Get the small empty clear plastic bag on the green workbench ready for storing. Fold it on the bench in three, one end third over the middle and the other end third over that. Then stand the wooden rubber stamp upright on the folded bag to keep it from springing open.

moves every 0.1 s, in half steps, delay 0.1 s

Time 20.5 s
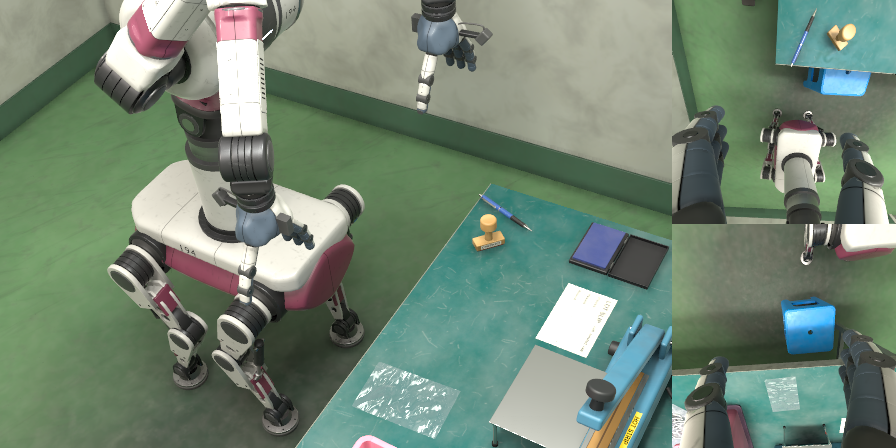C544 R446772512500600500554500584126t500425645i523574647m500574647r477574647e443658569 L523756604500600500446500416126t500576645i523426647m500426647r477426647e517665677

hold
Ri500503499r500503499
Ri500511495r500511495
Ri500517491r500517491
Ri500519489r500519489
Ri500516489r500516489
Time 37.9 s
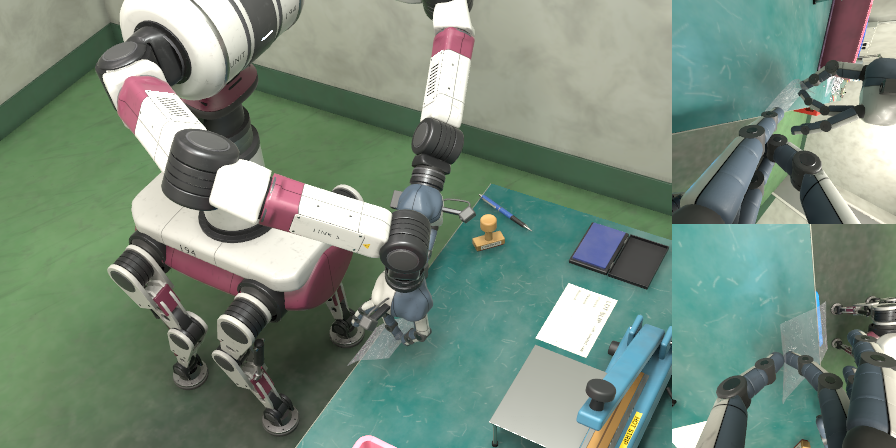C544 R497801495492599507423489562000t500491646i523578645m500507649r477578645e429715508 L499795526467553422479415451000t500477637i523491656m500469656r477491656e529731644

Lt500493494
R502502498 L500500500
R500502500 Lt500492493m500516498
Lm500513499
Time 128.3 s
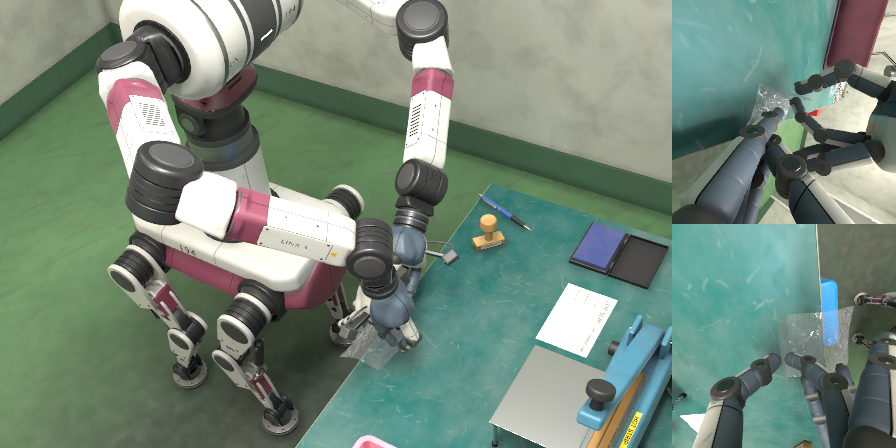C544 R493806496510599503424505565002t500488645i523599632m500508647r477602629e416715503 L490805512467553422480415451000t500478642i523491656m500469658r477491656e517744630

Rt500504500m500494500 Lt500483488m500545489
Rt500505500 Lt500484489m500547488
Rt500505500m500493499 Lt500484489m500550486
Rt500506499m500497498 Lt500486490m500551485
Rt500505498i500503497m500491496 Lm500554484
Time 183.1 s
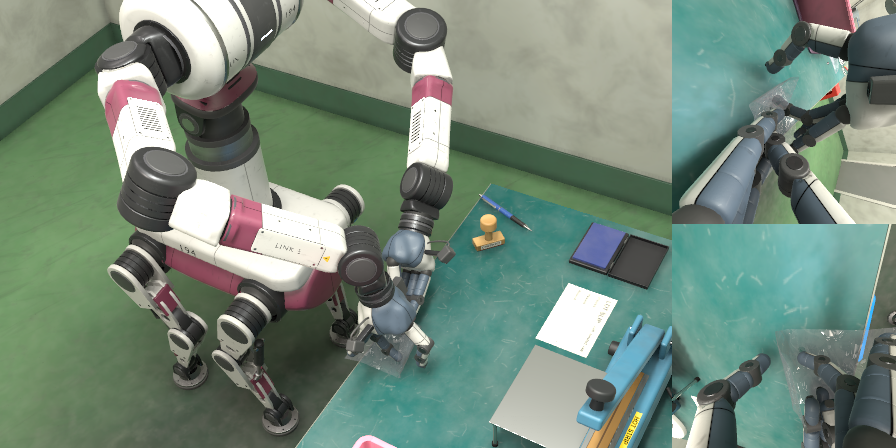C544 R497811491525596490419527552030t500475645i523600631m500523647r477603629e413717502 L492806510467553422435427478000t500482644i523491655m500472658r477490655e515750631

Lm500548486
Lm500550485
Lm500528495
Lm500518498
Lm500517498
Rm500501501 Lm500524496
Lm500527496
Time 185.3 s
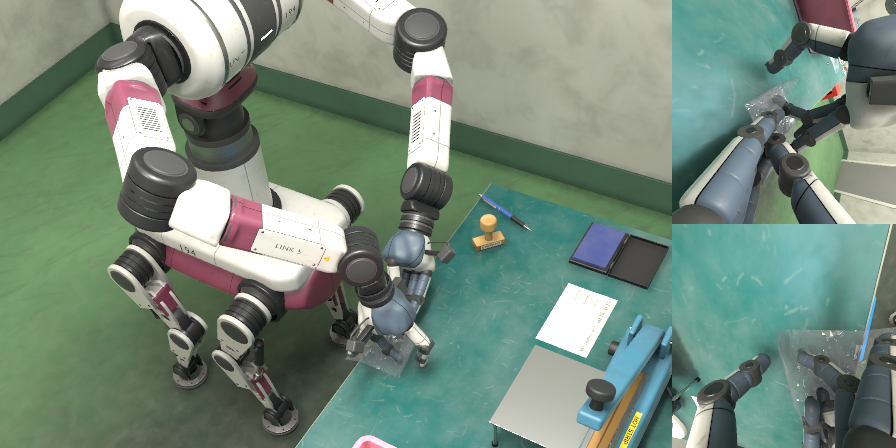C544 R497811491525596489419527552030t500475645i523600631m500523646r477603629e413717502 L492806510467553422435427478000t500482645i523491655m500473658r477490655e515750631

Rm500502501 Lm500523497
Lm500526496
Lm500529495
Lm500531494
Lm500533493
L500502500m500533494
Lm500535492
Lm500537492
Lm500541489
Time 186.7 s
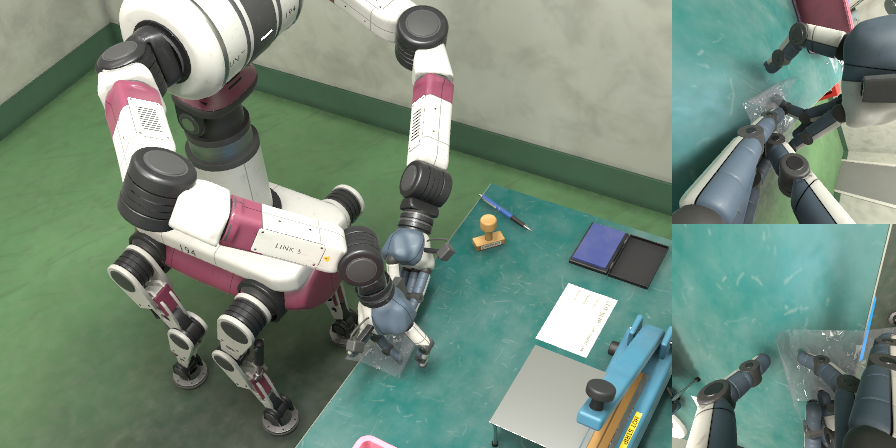C544 R498811491525596490419527552030t500475645i523600631m500523647r477603629e413717502 L492805511467553422435427478000t500482645i523491655m500472658r477490655e516749631

L495490516502498504500m500519498
L494492518501498506500t500485489m500515499
L493494515502498504500t500485488m500519498
L495496510502498502500t500486488m500514499
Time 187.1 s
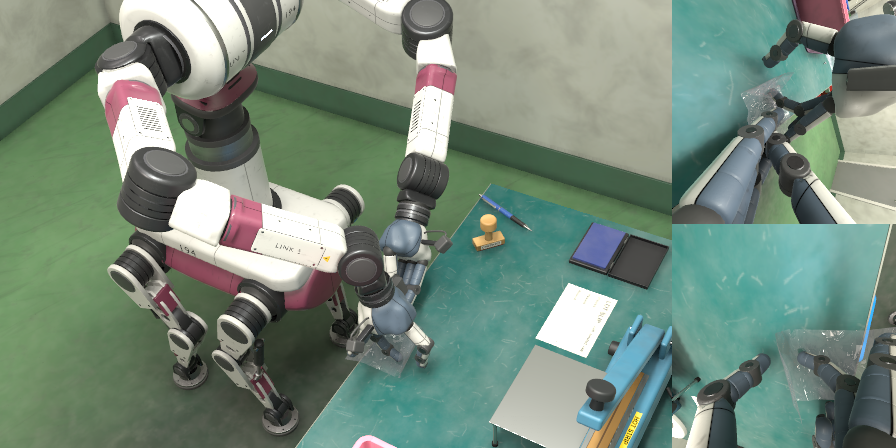C544 R498811491525596490419527552030t500475645i523600631m500523647r477603629e413717502 L491803514467553422438426476000t500482645i523491655m500470658r477490655e519745633

Lt500485487m500518499
Lt500483485m500513499
Lt500479481m500511499
Lt500481482m500515499
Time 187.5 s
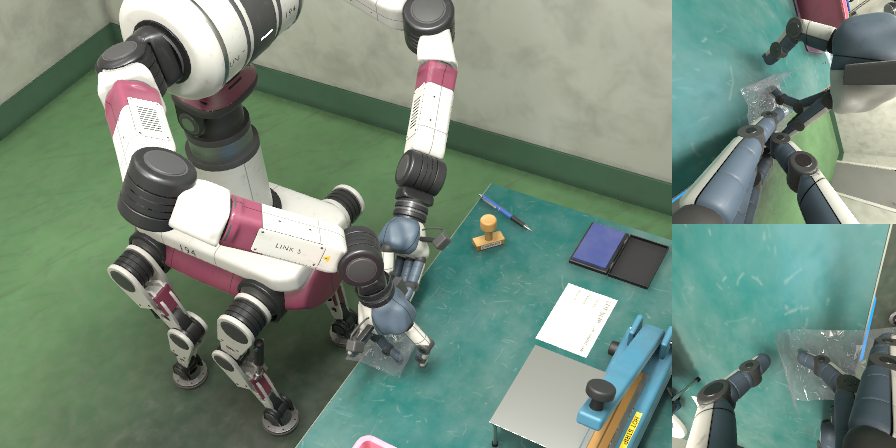C544 R498811491525596490419527552030t500475645i523600631m500523647r477603629e413717502 L490803515467553422438425475000t500481643i523491655m500470658r477490655e520742633

Lt500487487
Lt500487486m500517499
Lt500485485m500516499
Lt500485485
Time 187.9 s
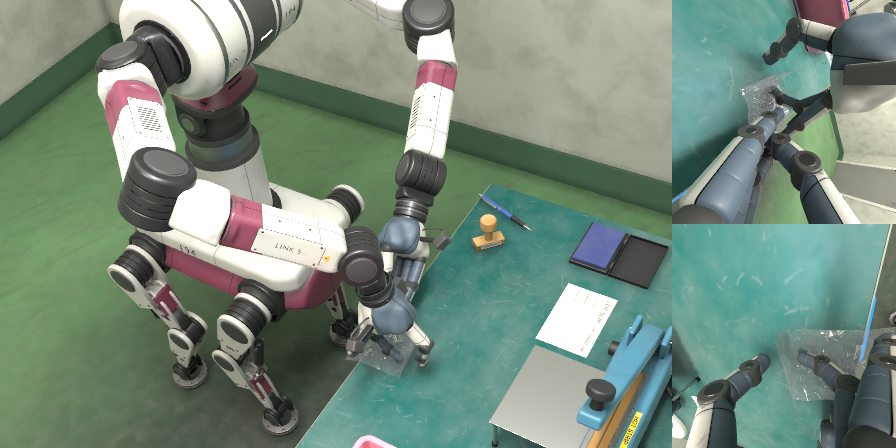C544 R498811491525596490419527552030t500475645i523600631m500523647r477603629e413717502 L490803515467553422438425475000t500482641i523491655m500470658r477490655e520742633

Lt500482482m500508500
Lt500485484m500513499
Lm500507500
Lm500513499
Lt500486487m500507500
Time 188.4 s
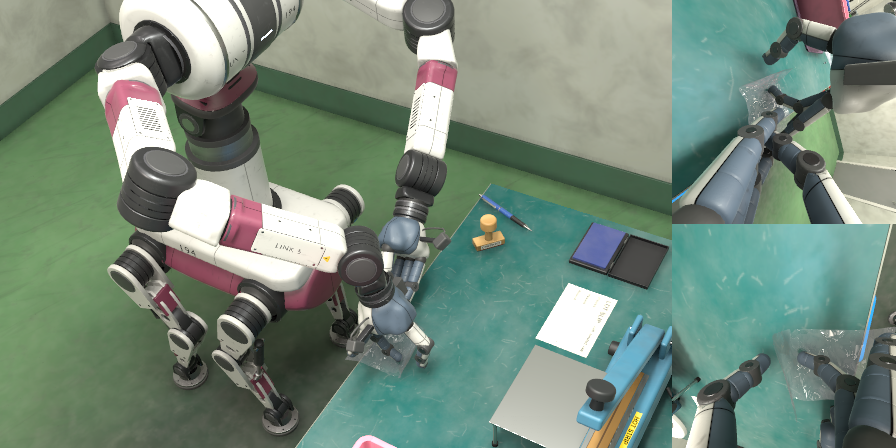C544 R498811491525596490419527552030t500475645i523600631m500523647r477603629e413717502 L490803515467553422438425475000t500483641i523491655m500470658r477490655e520742633

Lt500484486m500512499
Lt500484487m500507499
hold
Lt500484487m500508500
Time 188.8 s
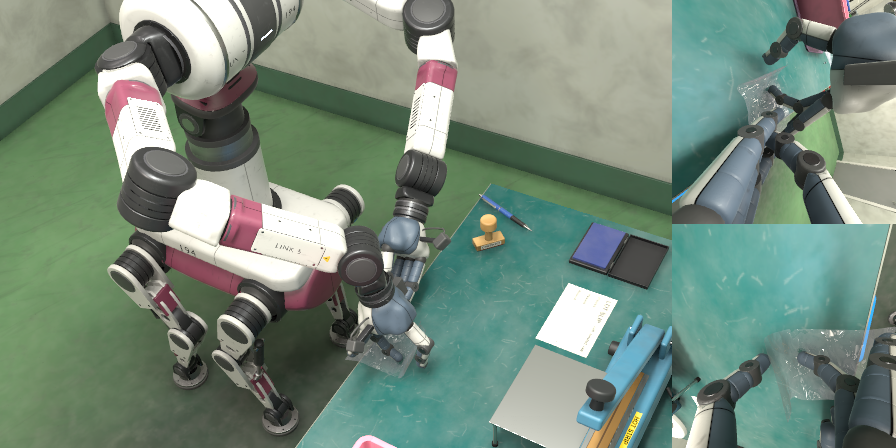C544 R498811491525596490419527552030t500475645i523600631m500523647r477603629e413717502 L490803515467553422438425475000t500484641i523491655m500471658r477490655e520742633

Lm500508499
Lt500484487m500507499
Lt500488490m500512498
Lt500487489
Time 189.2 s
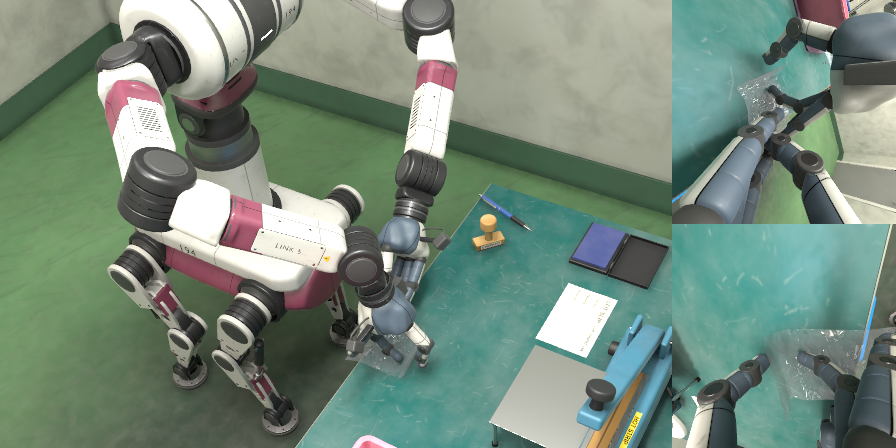C544 R498811491525596490419527552030t500475645i523600631m500523647r477603629e413717502 L490803515467553422438425475000t500480639i523491655m500470658r477490655e520742633

L498502500
L492504499498504496500t500490491m500513499
L486508497497506492500t500489490
L486510497t500490491
L488508495t500489489m500513500
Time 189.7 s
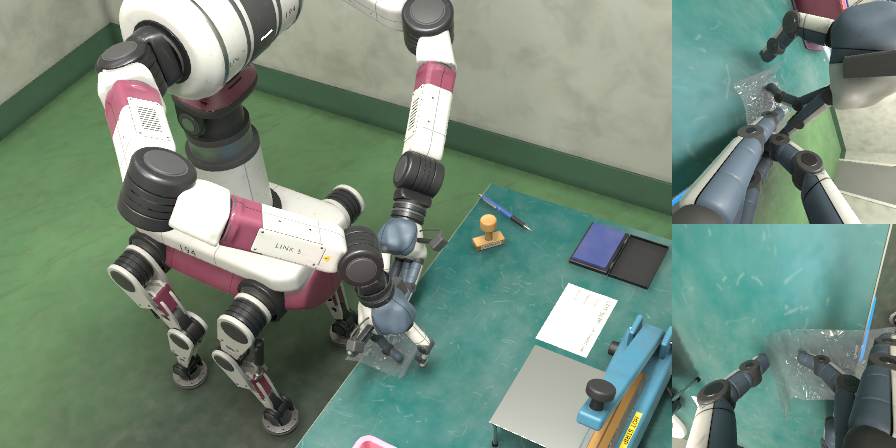C544 R498811491525596489419527552030t500475645i523600631m500523647r477603629e413717502 L489804514467553422435427478000t500480639i523491655m500470657r477490655e519743633

L492508497t500490490
L496510500t500488489m500513499
L500508500t500489490
L500506500t500485489m500516498
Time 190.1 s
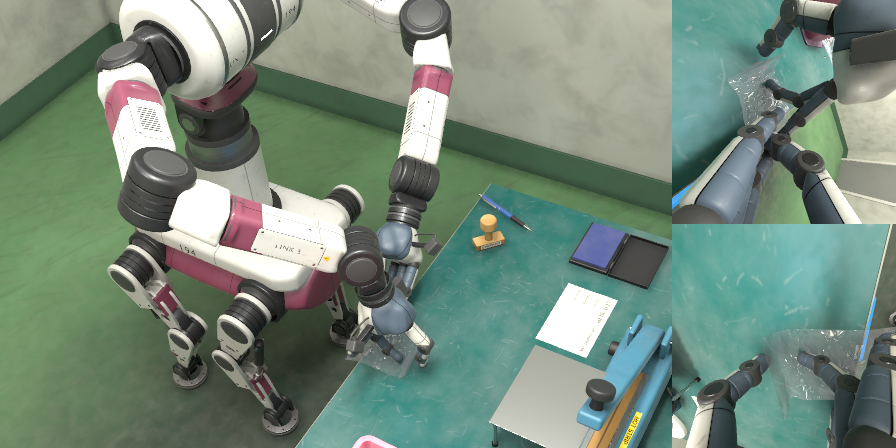C544 R498811491525596490419527552030t500475645i523600631m500523647r477603629e413717502 L487805514467553422435427478000t500481640i523491655m500468658r477490655e518743632

L500506500t500481486m500512499
R500502500 L500506500t500483489m500518498
R500498500 Lt500482489m500513499
R500492498 Lt500483489m500519498
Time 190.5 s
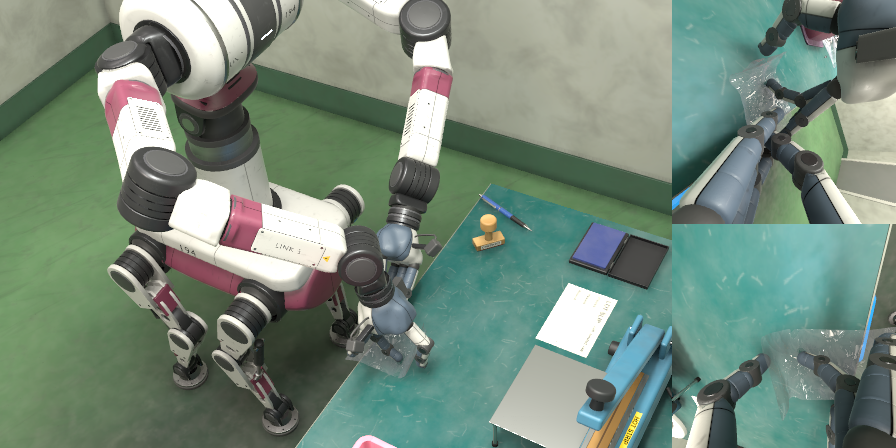C544 R497811491525596489419527552030t500475645i523600631m500523647r477603629e413717502 L487806514467553422435427478000t500482642i523491655m500469658r477490655e518744632

R500488498 Lt500482489m500514499
R500488500t500497500m500502500 Lt500482488m500520498
R500494504502498502500m500501499 Lt500478484m500515499
R497498508503496506500t500496500m500503499 Lt500481487m500520498
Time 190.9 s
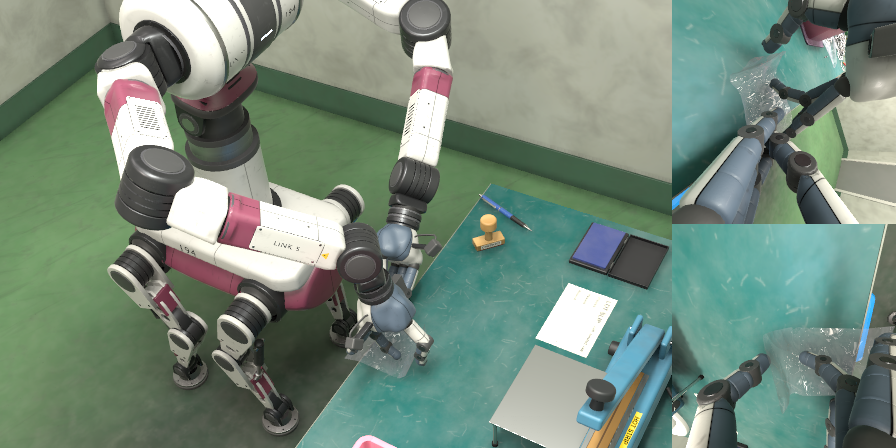C544 R497809491525596489419527552033t500475645i523600631m500526647r477603629e412716502 L487806514467553422435427478000t500482643i523491655m500469658r477490655e518744632

R495498510505496506500t500496500 Lt500482488m500515499
R495500510503496506500t500496500m500504500 Lt500480486m500521498
R495500508504498504500t500495500m500504500 Lm500516499
R495500508504498504500t500495500m500504500 Lm500522498
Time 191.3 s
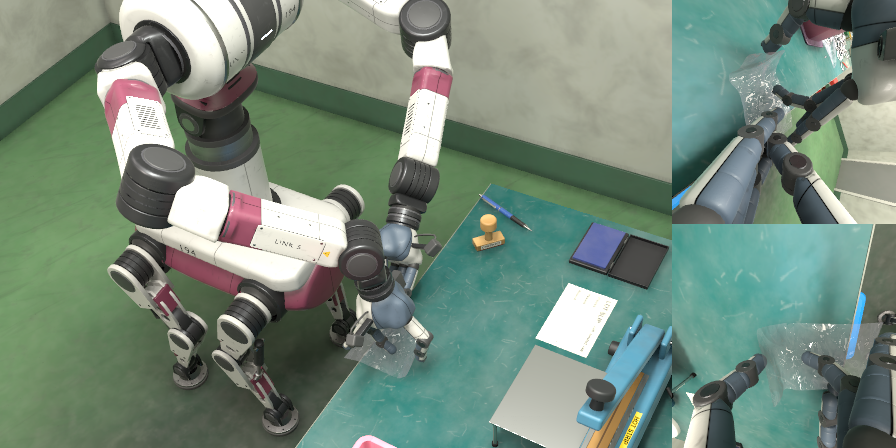C544 R496808493522597493416522550041t500470645i523600631m500528647r477603629e413715502 L487806514467553422435427478000t500481644i523491655m500468658r477490655e518744632

R493500507502496504500t500495500m500505500 Lt500481487m500516499
R495502508502496504500t500496500 Lm500522498
R495502508t500495500m500505500 Lm500516499
R495500510502498502500t500495500m500504500 Lt500483489m500523498
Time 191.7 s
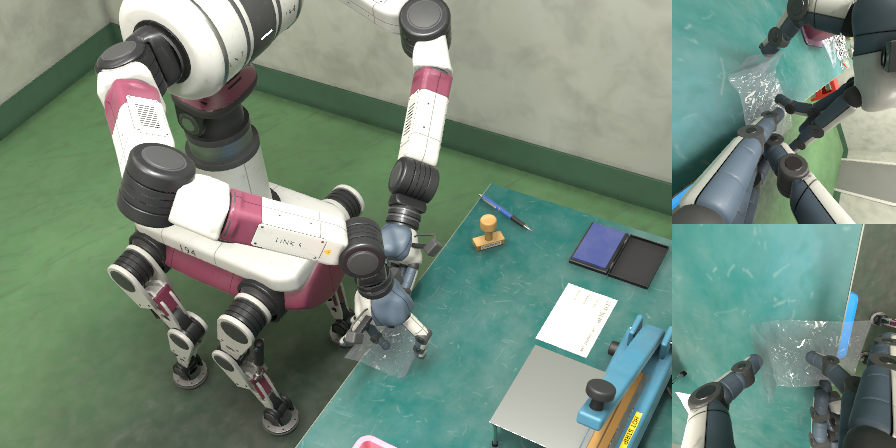C544 R495808494519598495415519549051t500465645i523600631m500533647r477603629e413715502 L487806514467553422435427478000t500480643i523491655m500467658r477490655e518744632

R495500510502496504500t500494500m500506500 Lt500482488m500516499
R495500508502496504500m500504500 Lt500484489m500523498
R495500508502498502500t500494500m500506500 Lt500482488
R495502508502498502500m500504500 Lt500484489
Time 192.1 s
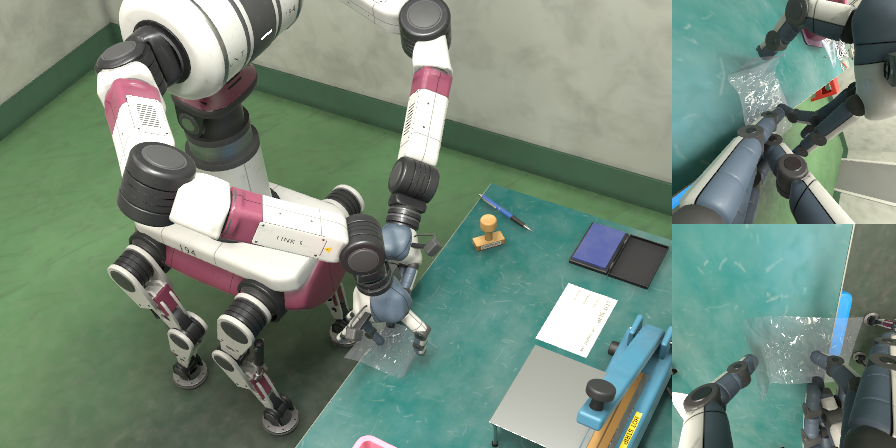C544 R494808497517599496413517547061t500460645i523600631m500539647r477603629e413715502 L487806514467553422435427478000t500479643i523491655m500467658r477490655e518744632

R497504506500498500500 Lt500482488
R500508502 Lt500484489
R500508500498500496500 Lt500482488
R502508500498500496500m500501500 Lt500484489
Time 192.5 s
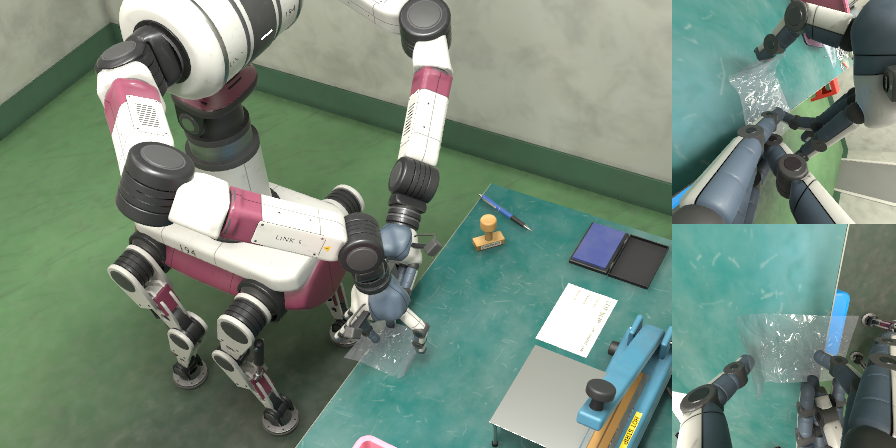C544 R493809498517599497413516546069t500456645i523600631m500542647r477603629e413715502 L487806514467553422435427478000t500479643i523491655m500467658r477490655e518744632

R500508500498500496500 Lt500482488
R500508498498500496500 Lt500484489
Lt500482488
Lt500484489
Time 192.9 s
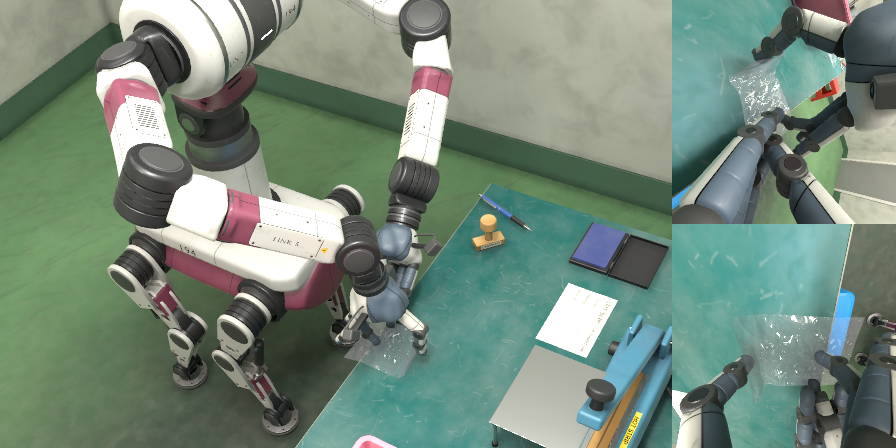C544 R493810498520598495413520546070t500456645i523600631m500543646r477603629e412715502 L487806514467553422435427478000t500479643i523491655m500467658r477490655e518744632

Lt500483488
Lt500484489
Lt500483488
Lt500483489
Lt500482487
Rm500501501 Lt500484489
Lt500483488
Ri500502498m500499501 Lt500484489
R498504500498500498500t500504500m500493500r500499501 Lt500482487
R498504502498500496500t500509499i500499501m500487498r500496503 Lt500483488
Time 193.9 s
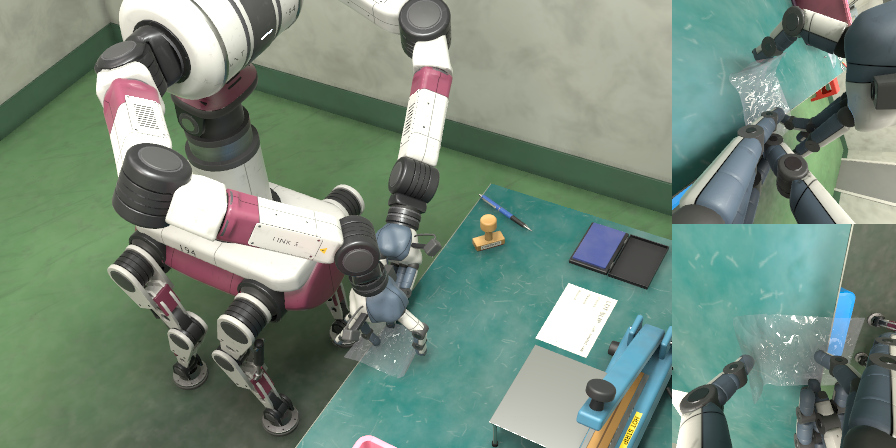C544 R493810498520598495413520546069t500456645i523600631m500543647r477603629e412715502 L487806514467553422435427478000t500480643i523491655m500467658r477490655e518744632

R498502502498500496500t500516498i500497502m500477496r500494505 Lt500482487
R498500500498500496500t500519497i500495504m500475494r500494505 Lt500483488
R494500501496500496500t500498500i500505496m500508501r500504497 Lt500482487m500522498
R492502501496500496500t500496501m500515503 Lt500483488m500516499
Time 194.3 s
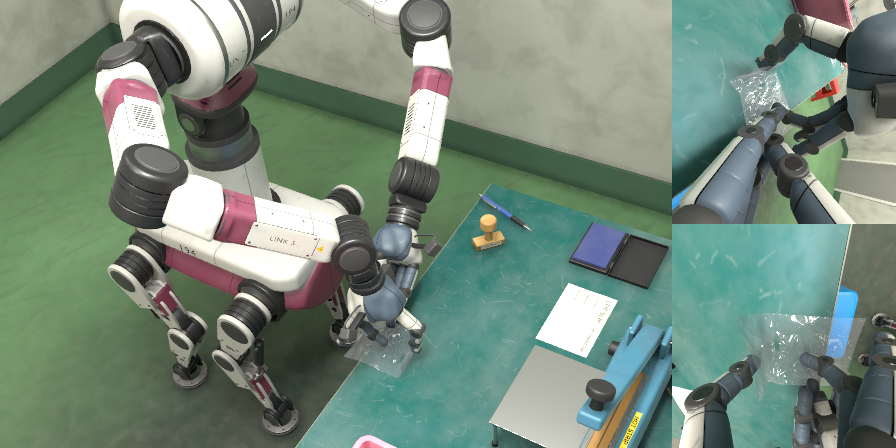C544 R493810498523597494414523545039t500465644i523596635m500522643r477597634e410714501 L487806514467553422435427478000t500480643i523491655m500468658r477490655e518744632

R494502501498500496500t500494501e484504497 Lt500482487
R496502502498500496500t500499501m500505501e486506497 Lt500483488m500522498
R496502502498500496500t500501500 Lt500482487m500516499
R496500502498500496500 Lt500483488m500522498
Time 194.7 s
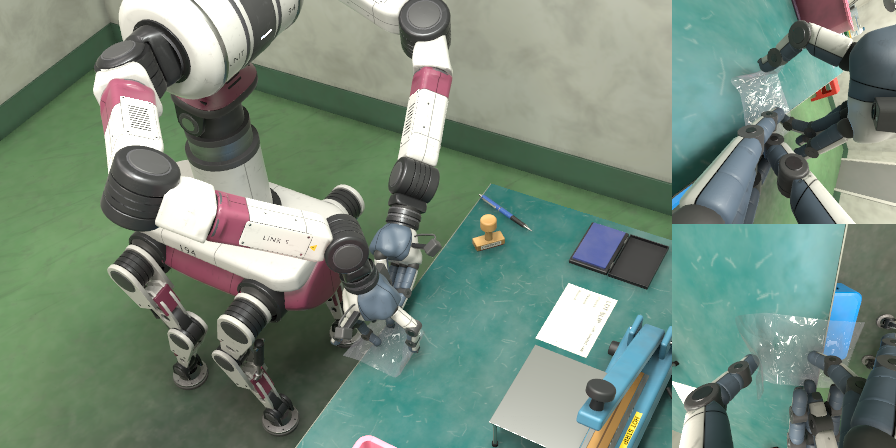C544 R492810499526596492415527545056t500462645i523602630m500535646r477602630e407715501 L487806514467553422435427478000t500480644i523491655m500468658r477490655e518744632

Lt500482487m500516499
Lt500483488m500522498
Lt500482487m500516499
Lt500483488m500522498
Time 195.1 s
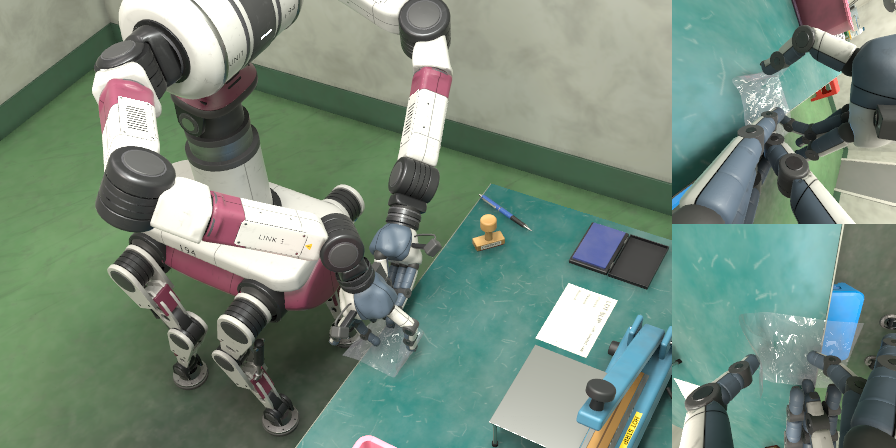C544 R491810499528596491415529545054t500463645i523602629m500534646r477602629e406715500 L487806514467553422435427478000t500480644i523491655m500468658r477490655e518744632

Lt500481487m500516499
Lt500483488m500522498
R502504500 Lt500481487m500516499
R502504498m500502501 Lt500483488m500522498
Lt500482487m500516499
Lt500483488m500522498
Lt500482487m500516499
Lt500483488m500522498
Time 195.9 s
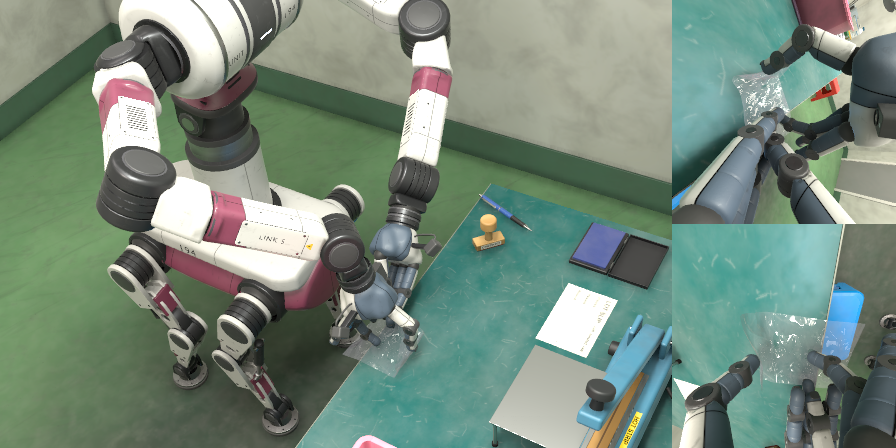C544 R491810499527596491415528545054t500463645i523602629m500535647r477602629e406715500 L487806514467553422435427478000t500480644i523491655m500468658r477490655e518744632

Lt500481487m500516499
Lt500482488m500522498
Lt500481487m500516499
Lt500483489m500522498
Lt500482488m500516499
Rm500503500 Lt500483489m500522498
Lt500483488m500516499
Lt500484489m500522498
Lt500482488m500516499
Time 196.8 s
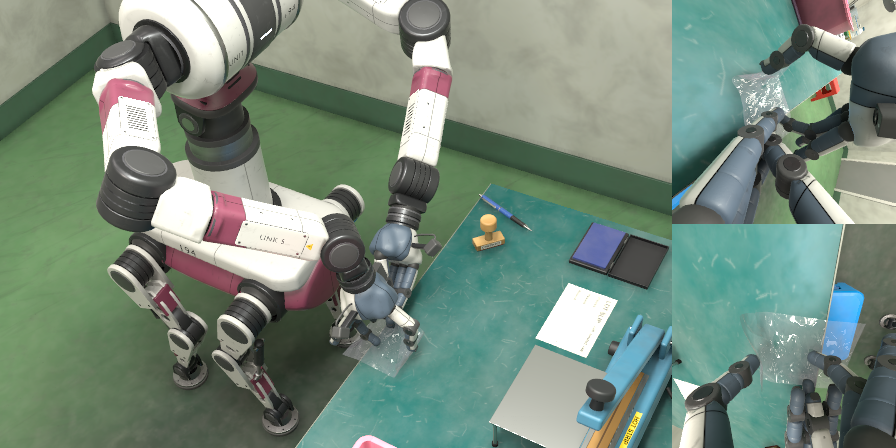C544 R491810499527596491415528545055t500463645i523602629m500535646r477602629e406715500 L487806514467553422435427478000t500480644i523491655m500468658r477490655e518744632

Lt500483488m500522498
Lt500482487m500516499
Lt500483489m500522498
Lt500481487m500516499
Lt500482488m500522498
Rm500502501 Lt500481487m500516499
R500504500t500501500m500500501 Lt500483489m500522498
R498504500500498500500t500509498i500498502m500488498r500499501 Lt500482488m500516499
R498506500t500518496i500495504m500475493r500496503 Lt500483489m500522498
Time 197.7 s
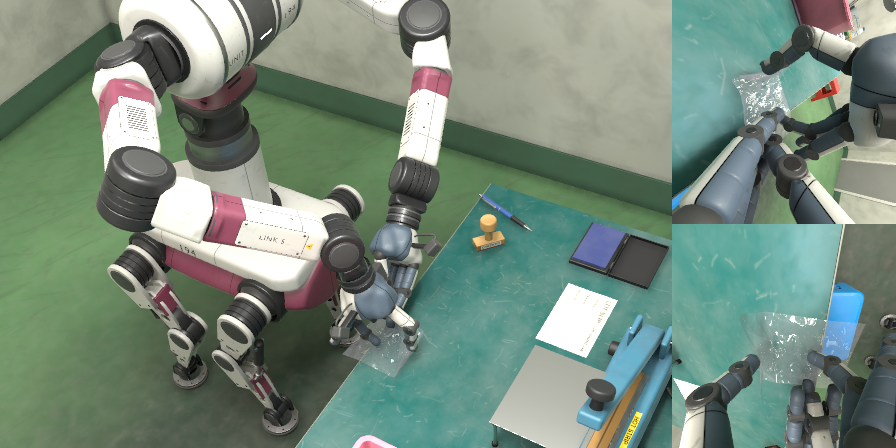C544 R491810499527596491415528545053t500463645i523602629m500534646r477602629e406715500 L487806514467553422435427478000t500480644i523491655m500468658r477490655e518744632

R500506500500498500500t500528492i500494505m500462485r500494505 Lt500482487m500516499
R498506502500498500500t500526492i500494505m500468487r500494505 Lt500484489m500522498
R494506501500498502500t500497502i500504496m500517507r500504497 Lt500482487m500516499
R492508501500498502500t500491504i500506495m500527512 Lt500482488m500522498
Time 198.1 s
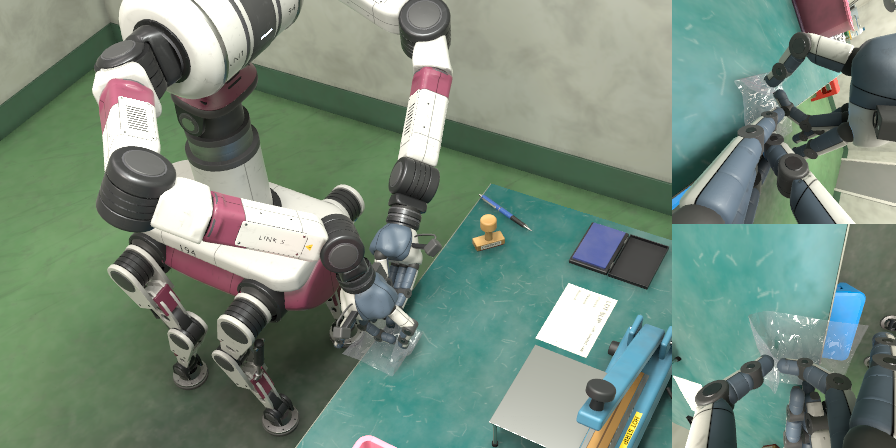C544 R491810499528596492415529543003t500480642i523597634m500500635r477597634e406715500 L487806514467553422435427478000t500481644i523491655m500468658r477490655e518744632

R494508501502498502500t500490504m500526509 Lt500481487m500516499
R498506500502498502500t500492503m500510502 Lt500482488m500521498
Lm500516499
Lt500483489m500522498
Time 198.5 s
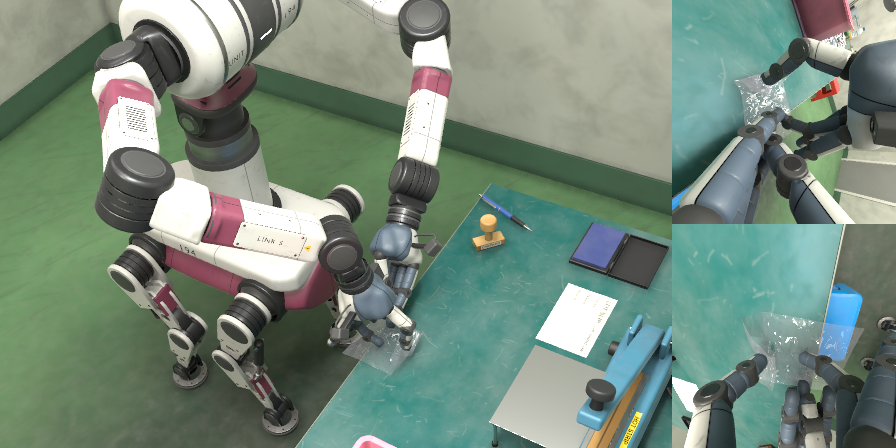C544 R490811500527596492414528542037t500471645i523603629m500525646r477601630e406715500 L487806514467553422435427478000t500480644i523491655m500468658r477490655e518744632

Lt500482488m500516499
Rt500501500m500503501 Lt500483489m500522498
Rt500503499m500504501 Lt500482487m500516499
Lt500483489m500522498
Rt500503499 Lt500482487m500516499
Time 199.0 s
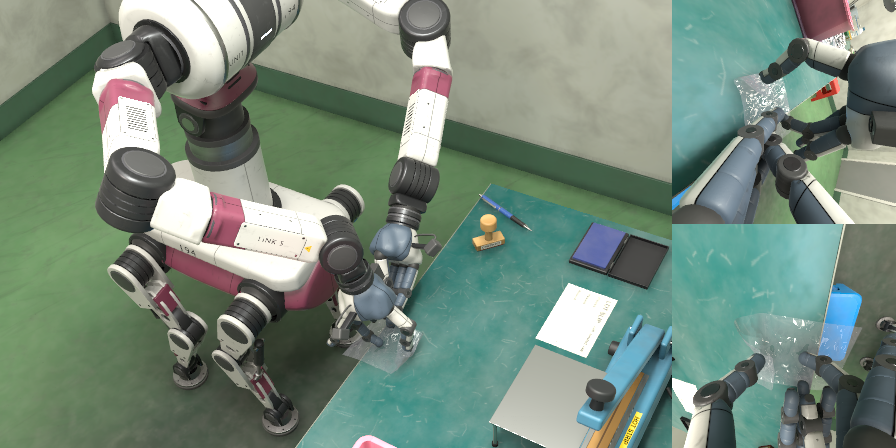C544 R490811500527596493413528542038t500469646i523603629m500525646r477601630e406715500 L487806514467553422435427478000t500480644i523491655m500468658r477490655e518744632

Lt500483488m500522498
Rm500505502 Lt500481487m500516499
Lt500482488m500522498
Lt500481487m500516499
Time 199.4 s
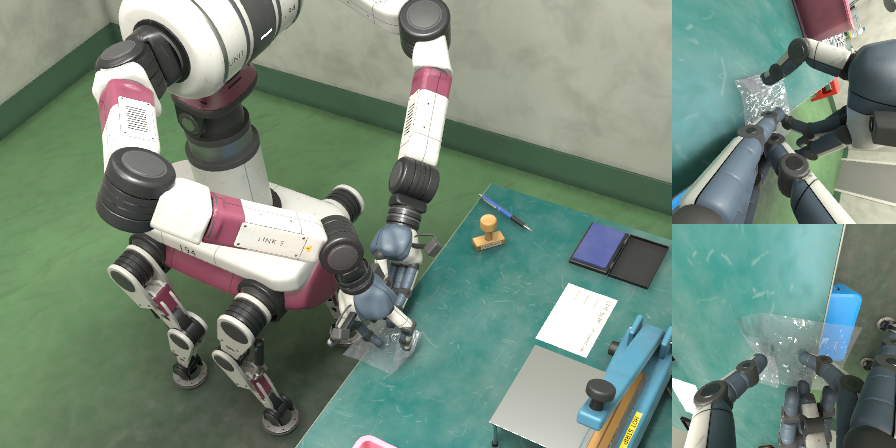C544 R490811500527596493413528542036t500471645i523603629m500525646r477601630e406715500 L487806514467553422435427478000t500481644i523491655m500468658r477490655e518744632

Lt500483488m500521498
Rm500506502 Lt500482488m500516499
Lt500483489m500522498
Lt500481487m500516499
Lt500483488m500522498
Lt500481487m500516499
Rt500499500m500507501 Lt500483488m500522498
R500502498502500504500m500509501 Lt500481487m500516499
R502500496503500508500 Lt500482488m500521498
